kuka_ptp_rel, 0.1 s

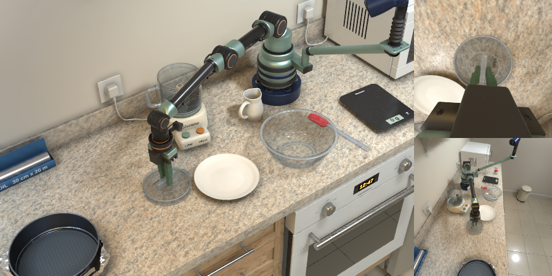R joints -18 82 19 79 0, 566 188 946, -1 0 -100, 31 -95 0, 13. Camera 1105 1338 2212, -39 -64 -66, -84 55 -4

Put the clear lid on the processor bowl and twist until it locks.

PTP_REL {A1 0.04, A2 -1.02, A3 0.94, A4 0.08, A5 -0.04}
GRIP(0.0)
